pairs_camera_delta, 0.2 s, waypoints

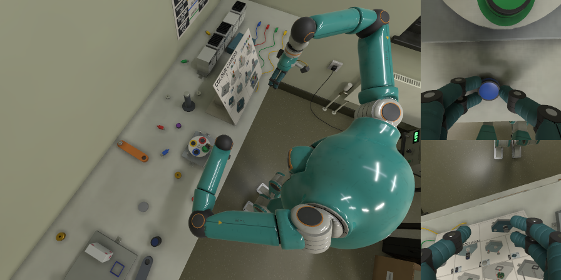R 290 -256 827, -1 39 92, -65 70 -30, 50, tips 0 -34 146, 12 33 147, -12 33 147. L 51 105 985, -1 39 92, 52 -78 34, 20, tips 0 18 146, 12 -20 147, -12 -19 146. Base. Camera 969, 2 -39 -92

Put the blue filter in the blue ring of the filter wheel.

R: grip=+1 thumb thumb_x=+0 thumb_y=+0 thumb_z=+0 index index_x=+0 index_y=+0 index_z=+0 middle middle_x=+0 middle_y=+0 middle_z=+0 | L: position x=+0 y=-5 z=-12 rotation rx=+0.0 ry=-0.6 rz=-1.4 grip=-15 thumb thumb_x=+0 thumb_y=-8 thumb_z=-2 index index_x=+0 index_y=+5 index_z=-2 middle middle_x=+0 middle_y=+7 middle_z=-2 | base forward=+0 left=+0 turn_left=+0.0
